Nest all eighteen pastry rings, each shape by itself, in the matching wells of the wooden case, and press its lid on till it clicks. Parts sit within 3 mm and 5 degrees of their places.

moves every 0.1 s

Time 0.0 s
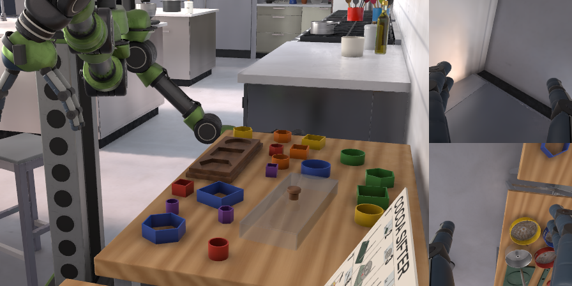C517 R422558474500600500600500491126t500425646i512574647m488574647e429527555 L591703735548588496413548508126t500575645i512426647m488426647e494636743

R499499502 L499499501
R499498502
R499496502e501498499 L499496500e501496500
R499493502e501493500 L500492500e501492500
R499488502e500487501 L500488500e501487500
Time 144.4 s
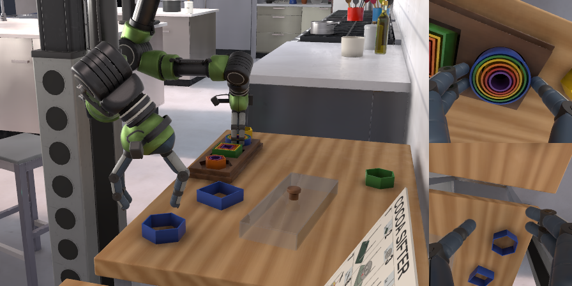C517 R471591465500600501400500504068t500457645i512542647m488542647e439562546 L518616647500600500508500600086t500552645i512449647m488449647e437554660

hold
Lt500501500
L499498500
L499490500
L501480501
L508472505500498500500
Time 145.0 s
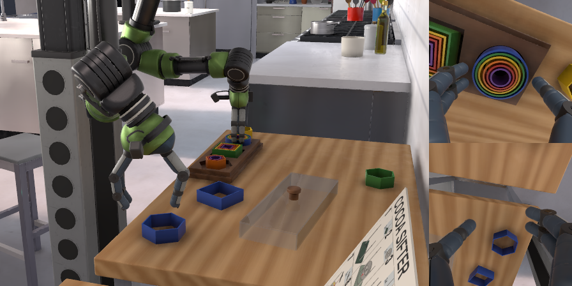C517 R471591465500600501400500504068t500457645i512542647m488542647e439562546 L518612647500600500508500600089t500554645i512448647m488448647e437554660

L517471511500496500500t500496500i500503500m500503500
L532479522500492500500t500495500i500504500m500504500
L543489533500487500500t500495500m500504500
L546497545500484500500t500495500i500504500m500504500
L542501553500481500500t500499500i500500499m500500499
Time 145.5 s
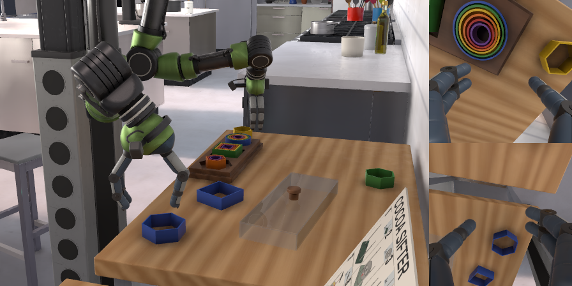C517 R471591465500600501400500504068t500457645i512542647m488542647e439562546 L533606658500600499492501600078t500548645i512452647m488452647e447559649

L530503559501479500500t500493500i500505500m500505500
L516504561501477500500t500499500i500502500m500503500
L498506556501476500500t500493500i500505500m500505500
L482507547501476500500t500501500i500501500m500501500
L469510532501478500500
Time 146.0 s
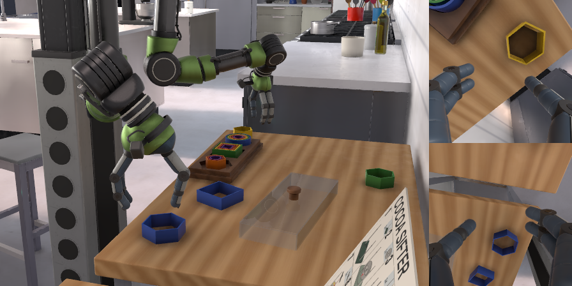C517 R471591465500600501400500504068t500457645i512542647m488542647e439562546 L536608681500600499460501592070t500544646i512456647m488456647e460562643

L463511519501480500500t500503500i500499500
L465511508501485500500
L472509503501489500500
L483506500
hold
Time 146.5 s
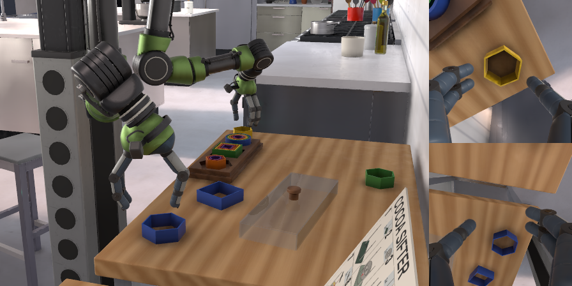C517 R471591465500600501400500504068t500457645i512542647m488542647e439562546 L525612684500600500444500583073t500546646i512456647m488456647e454560639

hold
hold
L498507501500499500500
L497514500
L497519500
L498519500
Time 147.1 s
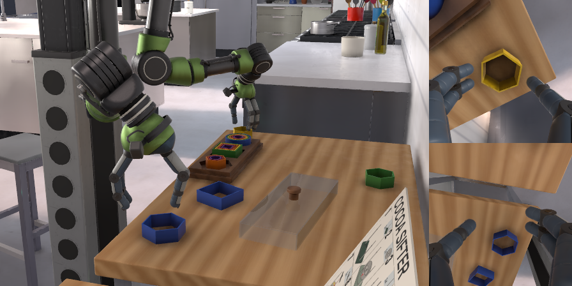C517 R471591465500600501400500504068t500457645i512542647m488542647e439562546 L524616684500600500444500583073t500546646i512455647m488456647e453560639

L499515501t500496500i500503500m500503500
L499511501t500497500
Lt500495500i500505500m500505500
Lt500495500i500505500m500505500
Lt500495500i500505500m500505500
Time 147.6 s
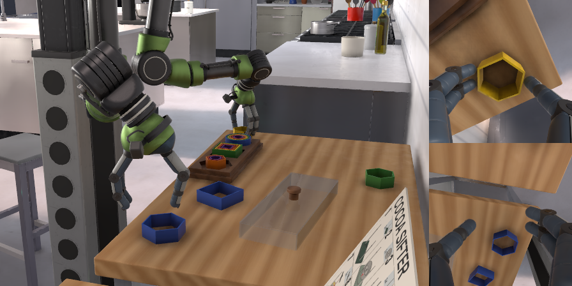C517 R471591465500600501400500504068t500457645i512542647m488542647e439562546 L524620684500600500444500583064t500541646i512460647m488460647e453560639

L500500500t500495500i500505500m500505500
Lt500495500
Lt500486498i500511499m500511499
Lt500478495i500516497m500516497
L499498500t500481495i500515497m500515497
L499488500t500483496
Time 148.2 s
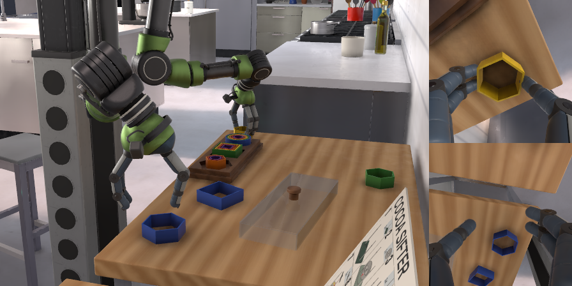C517 R471591465500600501400500504068t500457645i512542647m488542647e439562546 L524620684500600500444500583054t500535645i512464647m488464647e453560639

L501476500500499499500t500487497i500512498m500512498
L512466501501495497500t500489499i500510499m500510499
L526461499503490493500t500491499i500509499m500509499
L543467491506486484500i500508499
L553475480506483476500m500508499
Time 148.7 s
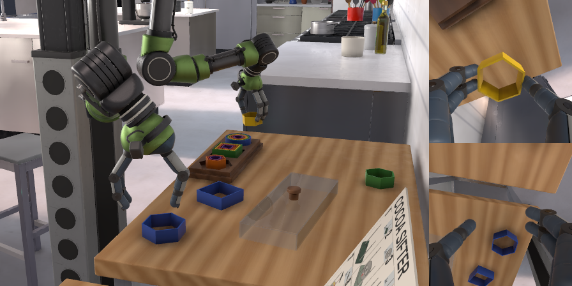C517 R471591465500600501400500504068t500457645i512542647m488542647e439562546 L534607682511599505435503576055t500536645i512464647m488464647e457561641

L554485466502480470500t500491499
L548490455496477468500
L537494449489474470500
L527496446483472474500
L518497447478471479500
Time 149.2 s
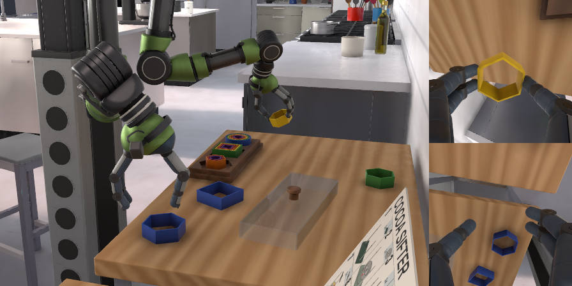C517 R471591465500600501400500504068t500457645i512542647m488542647e439562546 L552603663548588508421539547055t500536645i512464647m488464647e455561645

L512498447474470483500
L507499448472470488500
L503499449471469493500
L499499449470469499500
L495499447470470504500
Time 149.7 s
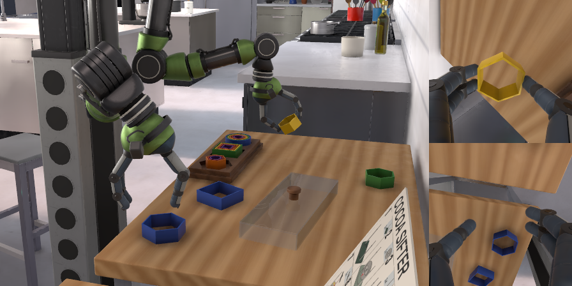C517 R471591465500600501400500504068t500457645i512542647m488542647e439562546 L555602643558582500418557497055t500536645i512464647m488464647e452560647

L491499445471470510500
L486500442472471515500
L479500438475473520500
L472500435479475524500
L464500435486479528500
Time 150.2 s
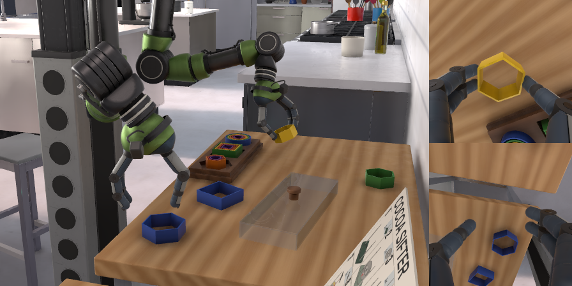C517 R471591465500600501400500504068t500457645i512542647m488542647e439562546 L547602616538592490422526442055t500536645i512464647m488464647e456561649

L457500437493483530500
L448501442501487530500
L441502449507488528500
L433504461507482521500
L428505474505475513500
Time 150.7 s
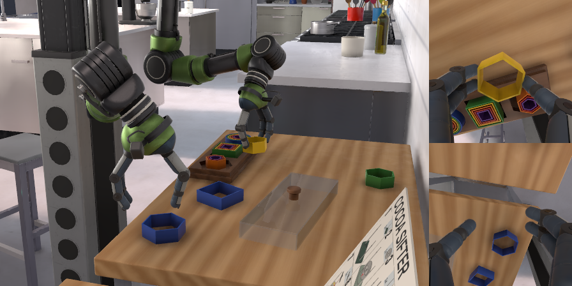C517 R471591465500600501400500504068t500457645i512542647m488542647e439562546 L524603594504600499434502425055t500536645i512464647m488464647e462562652

L429506490502470507500
L435507502499470503500
L450507509498475501500
L465506511498481500500
L481503508499489500500
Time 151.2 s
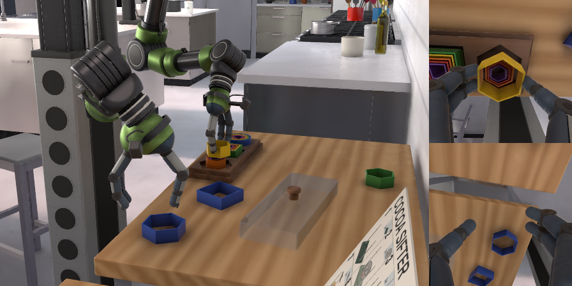C517 R471591465500600501400500504068t500457645i512542647m488542647e439562546 L501606595500600501464501407055t500536645i512464647m488464647e448556671

hold
hold
hold
hold
L500502501
L500504502
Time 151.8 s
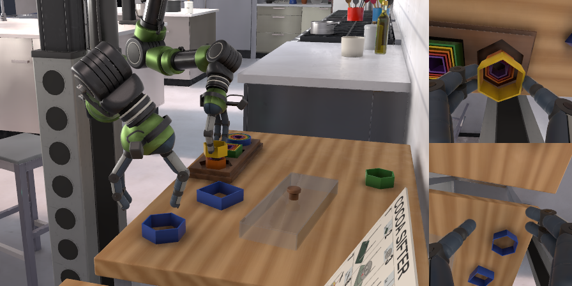C517 R471591465500600501400500504068t500457645i512542647m488542647e439562546 L500606596500600500467500406055t500536645i512464647m488464647e446554674

L500509502
L500513502
L500518501500499500500
L500521501
L500519500
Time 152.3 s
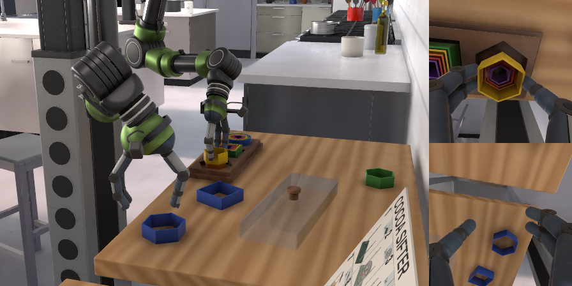C517 R471591465500600501400500504068t500457645i512542647m488542647e439562546 L500612596500600500467500405055t500536645i512464647m488464647e445554673

L499515500
L499510500
Lt500493499i500506499m500506499
Lt500498500i500502500m500502500
L500501501t500501500i500499500m500499500
Lt500502500i500498500m500498500
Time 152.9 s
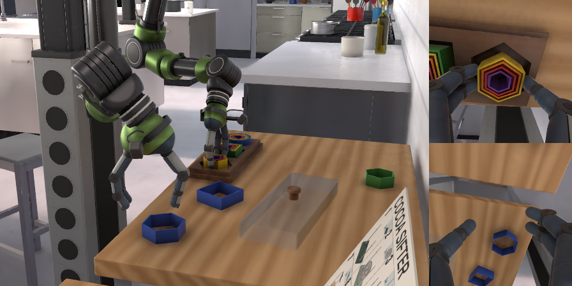C517 R471591465500600501400500504068t500457645i512542647m488542647e439562546 L500616596500600500467500405057t500537646i512463647m488463647e446554674

Lt500503500i500497500m500497500
Lt500504500i500495500m500495500
Lt500506500i500495500m500495500
Li500496500m500496500
hold
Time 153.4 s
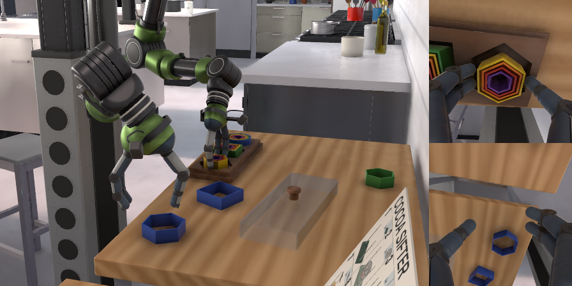C517 R471591465500600501400500504068t500457645i512542647m488542647e439562546 L500616596500600500467500405068t500543645i512458647m488458647e446554673

hold
L499498500
L499490500
L500480499500501500500
L500473493500502500500
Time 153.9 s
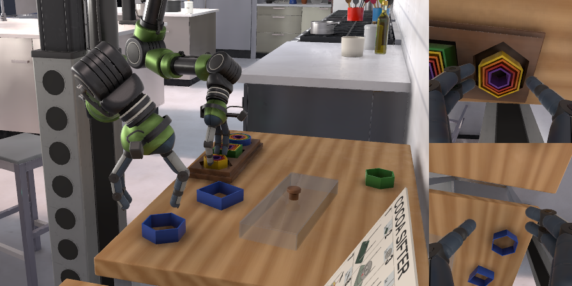C517 R471591465500600501400500504068t500457645i512542647m488542647e439562546 L500613596500600500467500406070t500544645i512457647m488457647e446554674

L500471483500505500500t500504500i500496500m500496500
L501479466500509500500t500512500i500488500m500488500
L503489450500512500500t500511500
L504498439500515500500
L503503435500516501500
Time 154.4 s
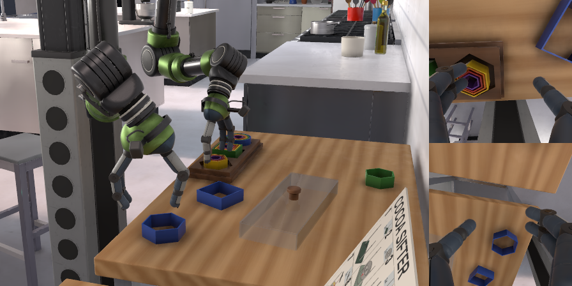C517 R471591465500600501400500504068t500457645i512542647m488542647e439562546 L501607581501600501455501410092t500555646i512446647m488446647e458559666

L503505434499517501500
L502507435499516501500
L502508440499515500500
L502509448499513500500
L501509461499510500500
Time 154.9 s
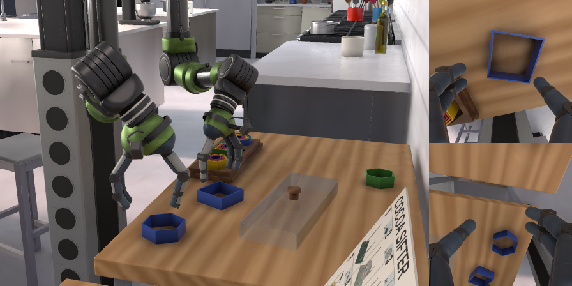C517 R471591465500600501400500504068t500457645i512542647m488542647e439562546 L502610553500600501435501424093t500556646i512445647m488445647e474562644

L500508473499507500500
L500505485
hold
hold
hold
hold
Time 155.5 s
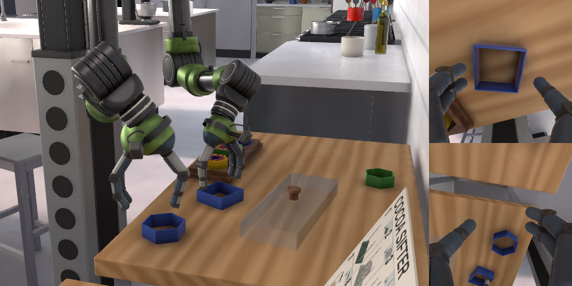C517 R471591465500600501400500504068t500457645i512542647m488542647e439562546 L502612547500600500432500427093t500556646i512445647m488445647e477562638

L501507503
L501514504
L501519504
L500519502
L500515502t500495500i500504500m500504500
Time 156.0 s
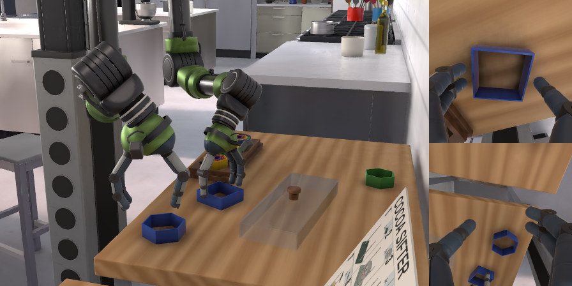C517 R471591465500600501400500504068t500457645i512542647m488542647e439562546 L503618548500600500432500427093t500556646i512445647m488445647e477562638

L500510501t500498500i500502500m500502500
Lt500493500i500505500m500505500
Lt500501500i500501500m500500499
L499500501t500501500i500499500m500499500
Lt500496500i500504500m500504500
Lt500495500i500505500m500506500
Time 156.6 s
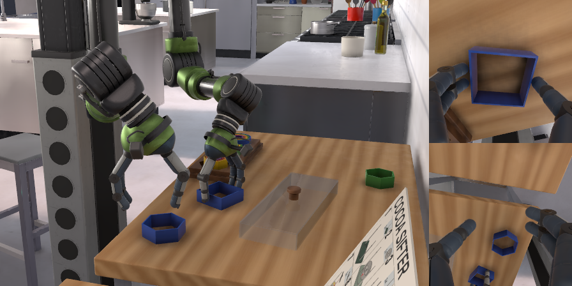C517 R471591465500600501400500504068t500457645i512542647m488542647e439562546 L503620548500600500432500427087t500552646i512449647m488448646e477562638

Lm500505500
Lt500499500i500501500m500501500
Lt500492500i500505500m500505500
Lt500484499i500512500m500512500
L500498501t500477497i500518499m500518499
L500489501t500481498i500516499m500516499
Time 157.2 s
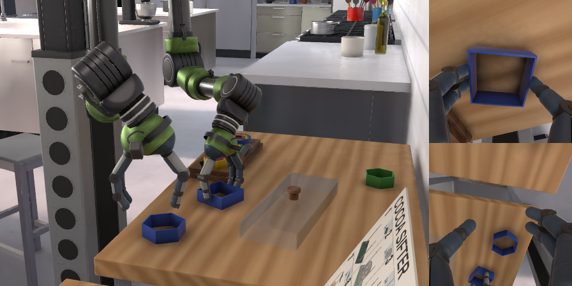C517 R471591465500600501400500504068t500457645i512542647m488542647e439562546 L503620548500600500432500427074t500545645i512454647m488454646e477562638

L500479502500499500500t500483498i500514499m500514499
L500467509500498500500t500487499i500511499m500512499
L500462520500497500500t500490500i500509500m500510500
L502466537500494500500t500492500i500508500m500508500
L503474552500492500500t500493500i500507500m500507500
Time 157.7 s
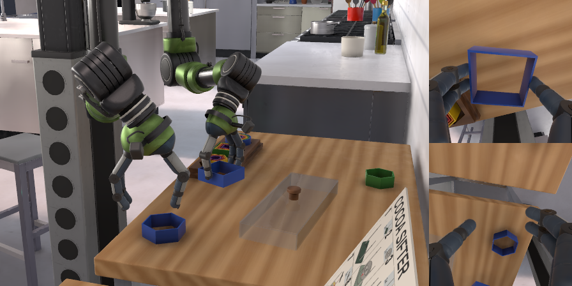C517 R471591465500600501400500504068t500457645i512542647m488542647e439562546 L504607555500600499435500424075t500546645i512454647m488454646e475562643

L504483563501490500500
L504489567501489500500t500491500i500508500m500508500
L504494568501489500500
L504496569501489500500
L504498569501489500500
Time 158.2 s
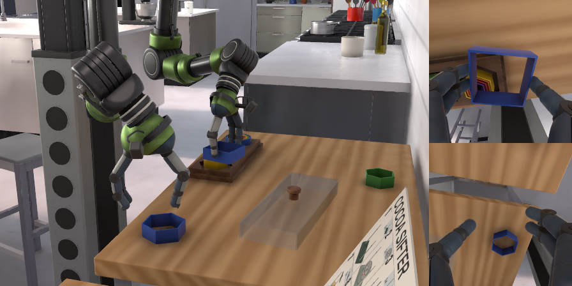C517 R471591465500600501400500504068t500457645i512542647m488542647e439562546 L506603583500600500448499415075t500546646i512454647m488454646e461561660

L504500569501489500500t500490500m500509500
L504503569501489499500i500509500
L505504568501489499500
L504506563501490499500t500490499
L503507555501491500500
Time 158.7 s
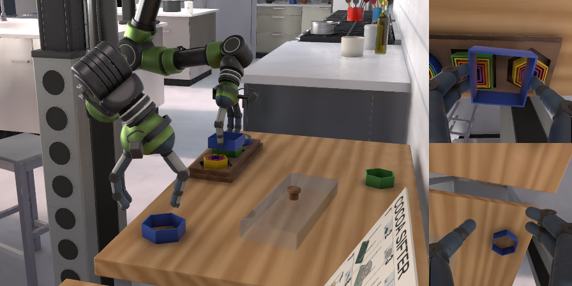C517 R471591465500600501400500504068t500457645i512542647m488542647e439562546 L508604611500600500462499408075t500546645i512454647m488454647e439554663

L502507542501493500500
L502507530501495500500
L501505518
Lt500491500i500507500m500508500
Lm500507500
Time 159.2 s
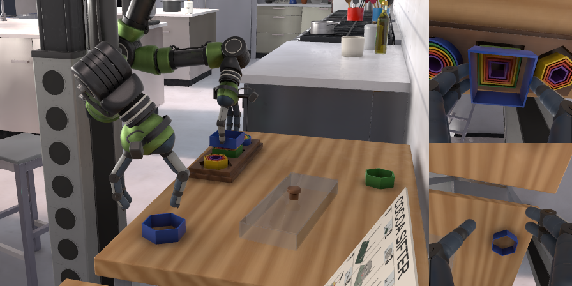C517 R471591465500600501400500504068t500457645i512542647m488542647e439562546 L509606620500600500467500406075t500546645i512454647m488454647e431552655

Lt500492500
hold
Lt500491500
hold
hold
L501500501
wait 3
L500501501
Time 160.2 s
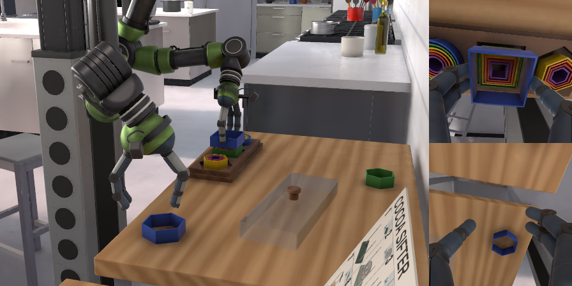C517 R471591465500600501400500504068t500457645i512542647m488542647e439562546 L509607621500600500467500406075t500547645i512454647m488454647e431552655

L500503502
L500508502
L500513502
L500518501
L500520501
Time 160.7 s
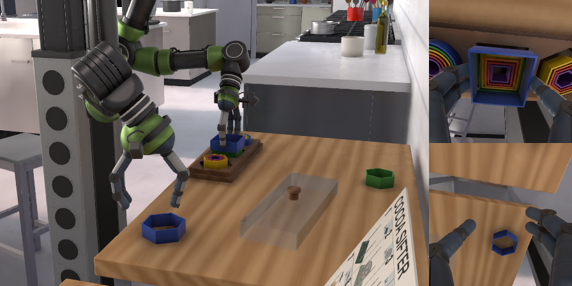C517 R471591465500600501400500504068t500457645i512542647m488542647e439562546 L510610621500600500467500406075t500547645i512454647m488454647e431552654

L500518501
L499514501
L499509500
L499505500t500493500i500506500m500506500
Lt500498500i500502500m500502500
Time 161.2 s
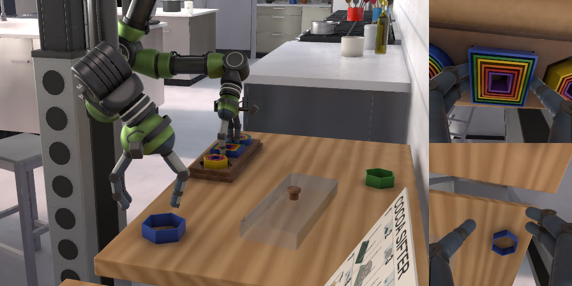C517 R471591465500600501400500504068t500457645i512542647m488542647e439562546 L510616621500600500467500406075t500547645i512454647m488454647e431553654

L500501501t500501500i500499500m500499500
Lt500502500i500498500m500498500
Lt500503500i500496500m500496500
Lt500504500i500495500m500495500
Lt500506500i500495500m500495500
Lm500496500
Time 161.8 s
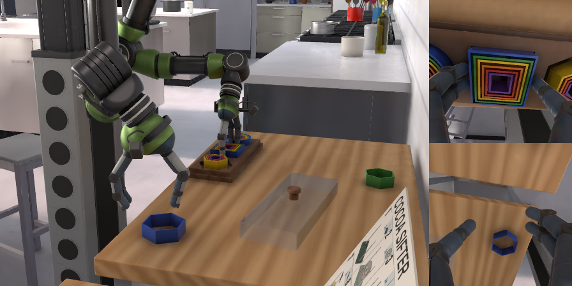C517 R471591465500600501400500504068t500457645i512542647m488542647e439562546 L510616621500600500467500406086t500552645i512449647m488449647e431553654

Li500498500
Lt500501500
L499498500
L499490500
L501480500
L507473497500499500500
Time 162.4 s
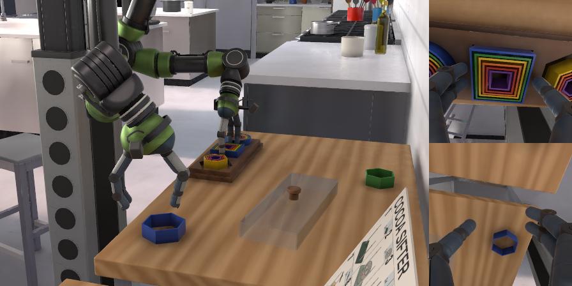C517 R471591465500600501400500504068t500457645i512542647m488542647e439562546 L509614621500600500467500406090t500555645i512447647m488447647e431552654

L517471493500497500500t500496500i500503500m500503500
L533479485500494500500t500494500i500504500m500504500
L548489479500491500500t500497500i500502500m500503500
L558497474500489500500t500492500i500506500m500506500
L562500472499489500500t500501500i500500499m500501500
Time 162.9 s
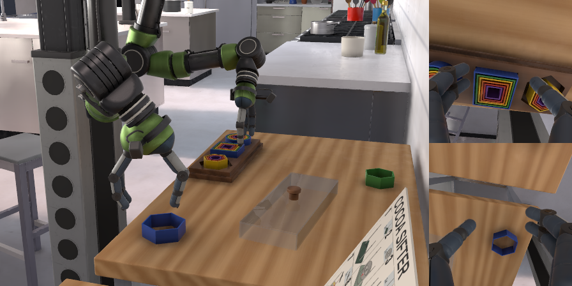C517 R471591465500600501400500504068t500457645i512542647m488542647e439562546 L523606615500600501476501403082t500550645i512450647m488450647e445558653

L562500472499488499500i500499500
L562500472499488499500i500498500m500498500
L561500472500488499500
L561501472500489499500
L561501472500489499500
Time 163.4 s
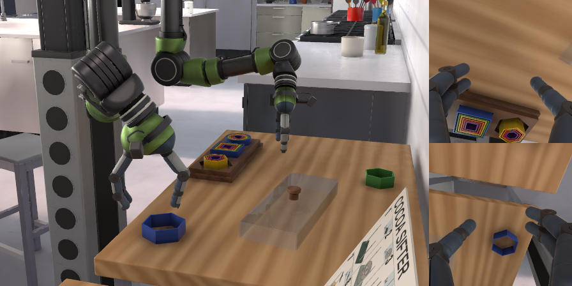C517 R471591465500600501400500504068t500457645i512542647m488542647e439562546 L550607602500600501492501400083t500551645i512450647m488451647e470562647

L562502472499489499500
L562502472499488500500
L561502473499488499500
L561502473500488499500
L561503473500489499500
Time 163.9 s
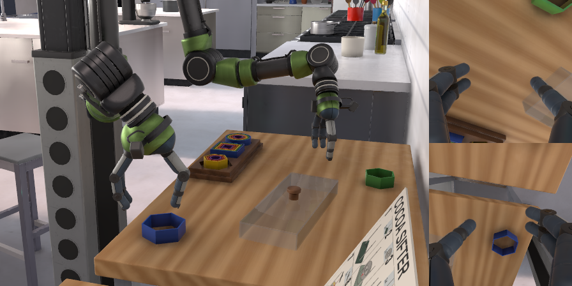C517 R471591465500600501400500504068t500457645i512542647m488542647e439562546 L576608590499600500509500400083t500551645i512450647m488450647e494560638

L561504473500489499500
L560505473500489499500
L556506475499489499500
L549507478499490499500
L537506484500493499500
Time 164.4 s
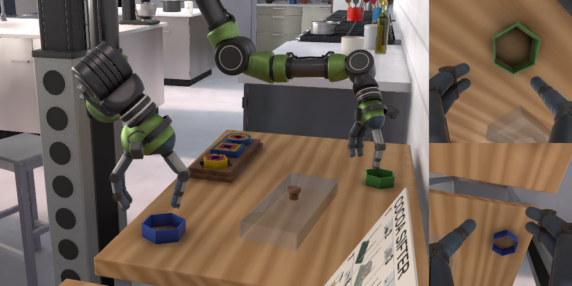C517 R471591465500600501400500504068t500457645i512542647m488542647e439562546 L600611579499600500525501403083t500551645i512450647m488450647e516550628

L526505489500495499500
L514503494
hold
hold
hold
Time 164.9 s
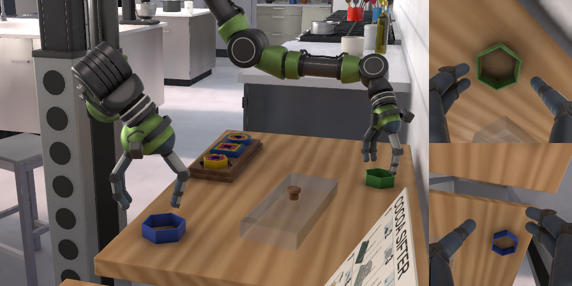C517 R471591465500600501400500504068t500457645i512542647m488542647e439562546 L607612576499600500529500404083t500551645i512450647m488450647e523545625

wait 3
L499499501
hold
hold
L500506503500499500500
L500513504
L500518504
L500518503t500499500
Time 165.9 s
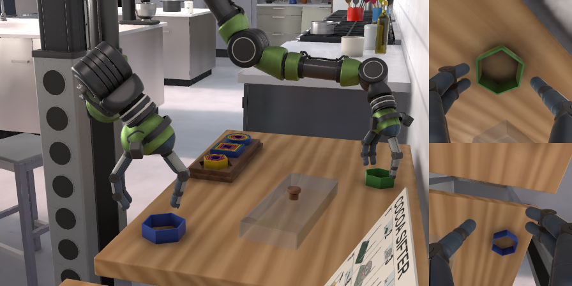C517 R471591465500600501400500504068t500457645i512542647m488542647e439562546 L607616576499600500530501405083t500551645i512450647m488450647e523545625

L500514502t500495500i500504500m500504500
L499509501t500498500i500502500m500502500
L499505501t500494500i500505500m500505500
Lt500501500i500501500m500501500
L499500501t500501500m500499500
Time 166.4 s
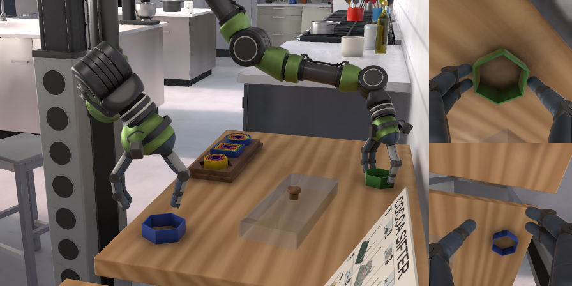C517 R471591465500600501400500504068t500457645i512542647m488542647e439562546 L607620577500600500530501405075t500546645i512454647m488454647e524544625

Lt500496500i500504500m500504500
Li500505500m500505500
Li500505500
Lt500499500i500501500m500501500
Lt500492500i500505500m500505500
Lt500484498i500512499m500512499
L499497501t500477496i500518498m500518498
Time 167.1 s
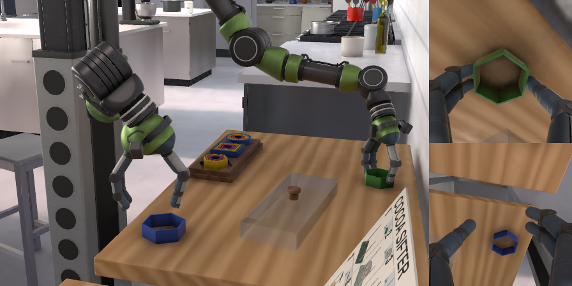C517 R471591465500600501400500504068t500457645i512542647m488542647e439562546 L607620577500600500530500405066t500541645i512458647m488458647e524544625

L499489501t500481497i500516498m500516498
L498479501t500484497i500515498m500514498
L490468502500501499500t500487499i500512499m500512499
L480462504500503500500t500490499i500510499m500510499
L462466507500506500500t500491499i500509499m500509499
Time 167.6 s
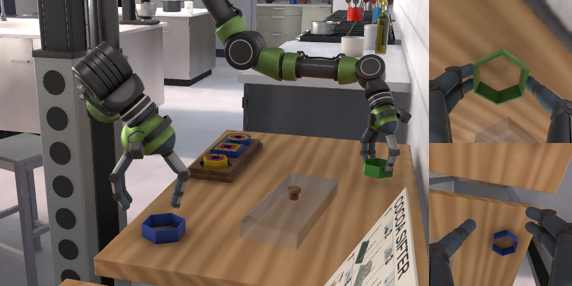C517 R471591465500600501400500504068t500457645i512542647m488542647e439562546 L606613577500600500529500404065t500540645i512459647m488459647e520548627

L448474509500509500500t500492499m500508499
L437483511500511500500i500508499
L432488512500512501500
L431492512500512501500
L431494512500512501500m500507500
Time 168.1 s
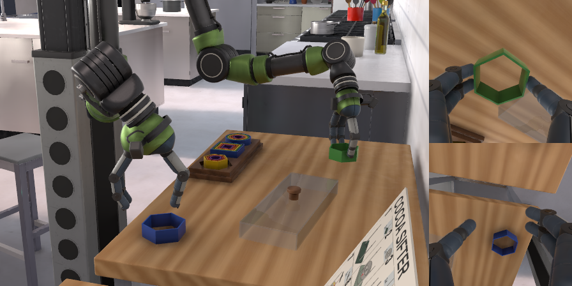C517 R471591465500600501400500504068t500457645i512542647m488542647e439562546 L581603581501600500515500401065t500542645i512459646m488459646e500558634

L431496512500512501500
L431497512500512501500
L430499512500512501500
L430499512500512501500
L431500513500512501500
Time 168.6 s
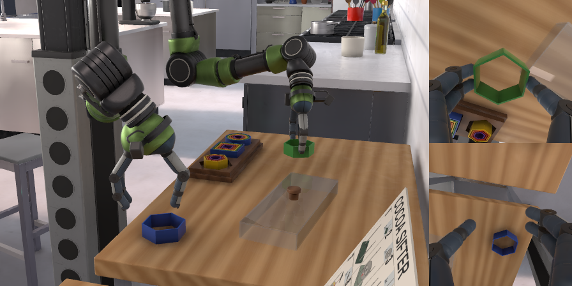C517 R471591465500600501400500504068t500457645i512542647m488542647e439562546 L552602586501600500498500400065t500542645i512459646m488459647e477562644

L431501513500512501500
L431502512500511501500
L431503512500511501500
L432504512500511501500
L433505512500512500500
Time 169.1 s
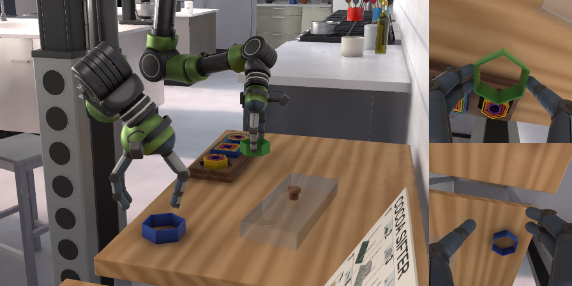C517 R471591465500600501400500504068t500457645i512542647m488542647e439562546 L524603591500600500481500402065t500542645i512459646m488459647e457561657

L437507511500511500500
L444507510500510500500
L457507509500507501500
L470506507500505501500
L483504504
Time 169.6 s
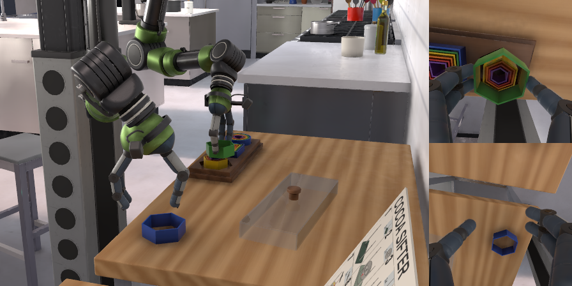C517 R471591465500600501400500504068t500457645i512542647m488542647e439562546 L503606595501600500469501405065t500542645i512459646m488459647e446555672

hold
hold
hold
L500501501500500501500
L500503502501500502500
